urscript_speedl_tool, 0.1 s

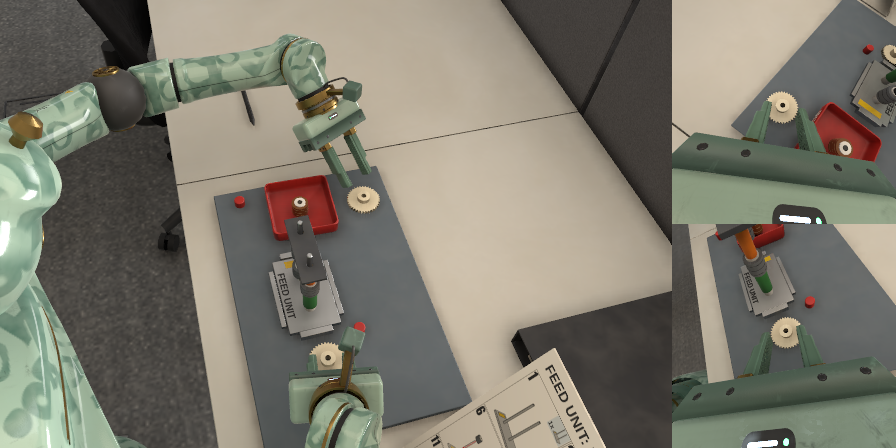R 17 799 337, -6 70 71, 100 0 9, 35. L 57 804 682, 47 70 -53, -75 1 -66, 35. Camera 866, 3 81 58, 100 -3 0

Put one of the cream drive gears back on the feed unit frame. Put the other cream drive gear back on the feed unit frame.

speedl(in_tool([0.000, 0.000, 0.000, 0.00, 0.00, 0.00]), a=5) # right
rq_move(174) # right
speedl(in_tool([0.000, 0.000, 0.000, 0.00, 0.00, 0.00]), a=5) # left
rq_move(174) # left
